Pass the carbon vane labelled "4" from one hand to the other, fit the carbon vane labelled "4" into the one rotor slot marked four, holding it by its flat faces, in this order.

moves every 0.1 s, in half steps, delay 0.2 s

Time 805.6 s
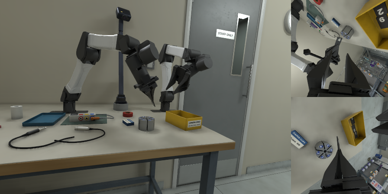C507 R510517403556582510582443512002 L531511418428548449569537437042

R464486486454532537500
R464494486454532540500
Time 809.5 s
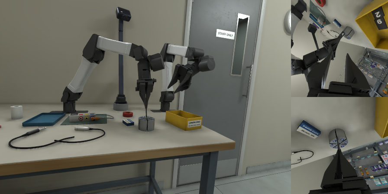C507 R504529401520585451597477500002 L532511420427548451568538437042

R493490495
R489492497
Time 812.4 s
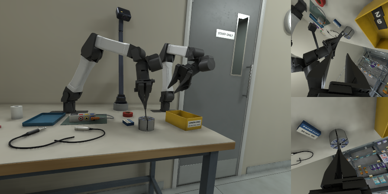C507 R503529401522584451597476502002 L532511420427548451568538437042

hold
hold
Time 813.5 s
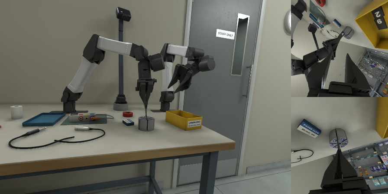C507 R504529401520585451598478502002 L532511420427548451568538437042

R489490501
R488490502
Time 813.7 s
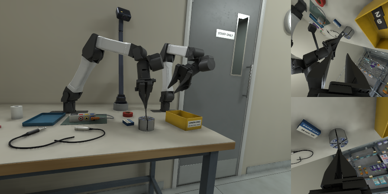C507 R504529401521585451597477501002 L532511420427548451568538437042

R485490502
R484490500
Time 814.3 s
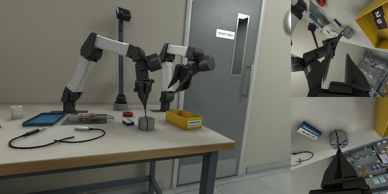C507 R503529401523584452597475502002 L532511420427548451568538437042

R488518507499496526500
R487516505499496526500
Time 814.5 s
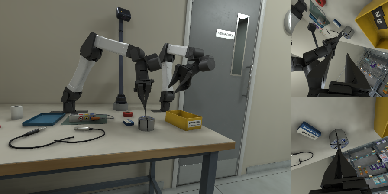C507 R503530401523585452597475502002 L532511420427548451568538437042

R483518503
hold
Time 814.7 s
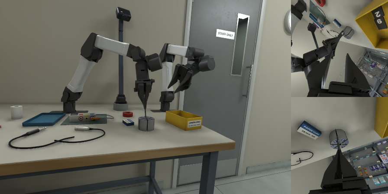C507 R504529402521585452597478502002 L532511420427548451568538437042

hold
R484520500499498519500
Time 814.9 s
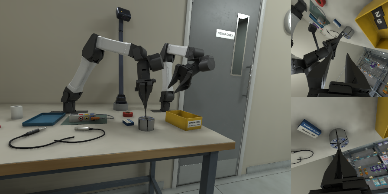C507 R504529402519585452598479502002 L532511420427548451568538437042

R487522498498498522500
R493526495499498523500
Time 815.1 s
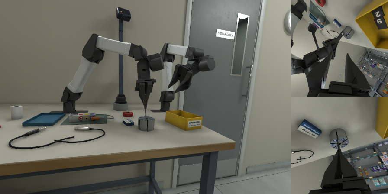C507 R504530402519586452598479502002 L532511420427548451568538437042

R496532493
R510534490496498514500
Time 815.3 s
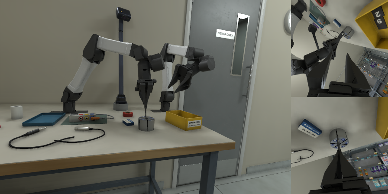C507 R504530401517586452598482502002 L532511420427548451568538437042

R521536488495498507500
R517546490495498507500
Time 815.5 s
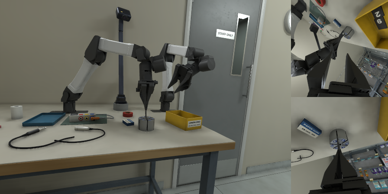C507 R505532401515587452599485502002 L532511420427548451568538437042

R512556493496498509500
R509556495
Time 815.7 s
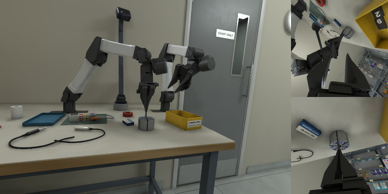C507 R505534400513587452599487503002 L532511420427548451568538437042

R507550496497496506500
R507546496
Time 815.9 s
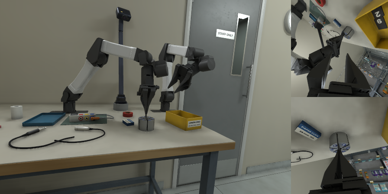C507 R505536400512587452599488503002 L532511420427548451568538437042

hold
hold
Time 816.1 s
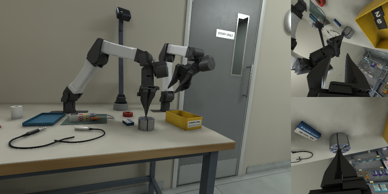C507 R505537400512587452599488503002 L532511420427548451568538437042

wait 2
R510518497495500496500
R511500499493504488500
R512498500492504486500
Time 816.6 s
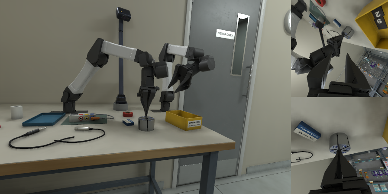C507 R505537400511587452599488503002 L532511420427548451568538437042

R513490502
hold
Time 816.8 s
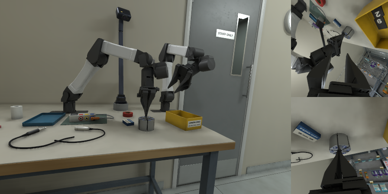C507 R505538400512587451599488503002 L532511420427548451568538437042

hold
hold
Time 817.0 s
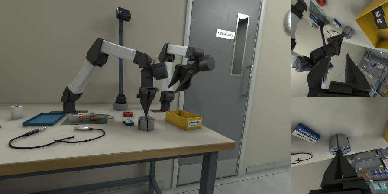C507 R505538400513586450599486502002 L532511420427548451568538437042

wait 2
R513492502495502491513
hold
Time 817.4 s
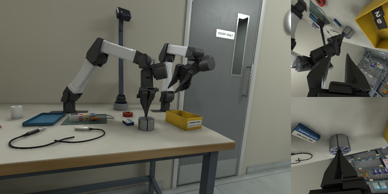C507 R505538400513586450599486502002 L532511420427548451568538437042

hold
hold
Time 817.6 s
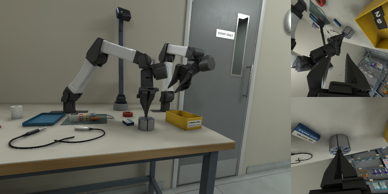C507 R506538400514586450599485502015 L532511420427548451568538437042

R502480503497502495500
R490456506499502498500
R480432509498502501500
R472408511497502499500
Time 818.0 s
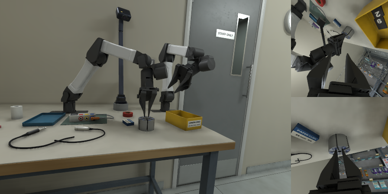C507 R506538400514585450599485502015 L532511420427548451568538437042

R457394517
R431398528497502499500
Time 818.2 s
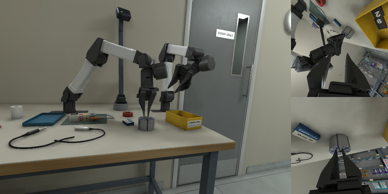C507 R504535400512586450599487502015 L532511420427548451568538437042

R411406534497502502500
R403424536
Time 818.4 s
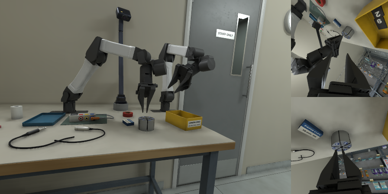C507 R502529401513586450599486502015 L532511420427548451568538437042

R413448533
R433464524498502505500
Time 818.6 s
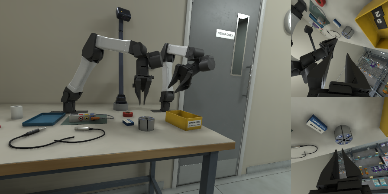C507 R495522404514585450599485502015 L532511420427548451568538437042

R454476517
hold
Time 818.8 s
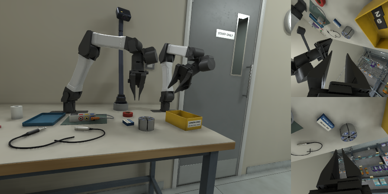C507 R492520405513586450599486502015 L532511420427548451568538437042

R477486508
hold
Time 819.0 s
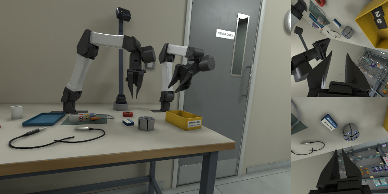C507 R490520406513586450599486502015 L532511420427548451568538437042

hold
hold
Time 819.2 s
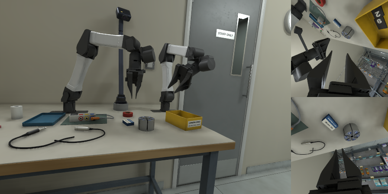C507 R490520406512586450599487501015 L532511420427548451568538437042

hold
hold
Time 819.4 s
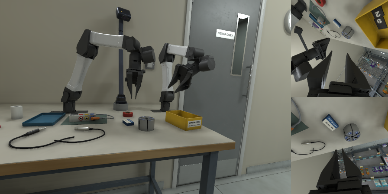C507 R490520406512586450599487501015 L532511420427548451568538437042

hold
hold
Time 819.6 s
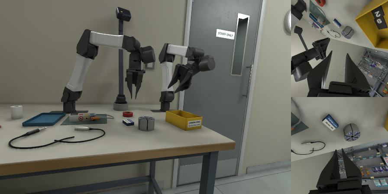C507 R490520406512586450599487501015 L532511420427548451568538437042

hold
hold
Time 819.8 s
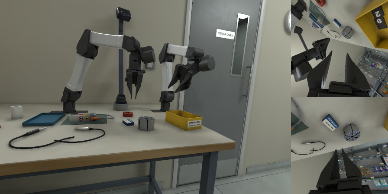C507 R490520406512586450599487501015 L532511420427548451568538437042

hold
hold
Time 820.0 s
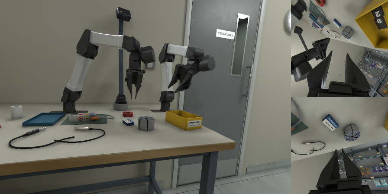C507 R490520406512586450599487501015 L532511420427548451568538437042

done
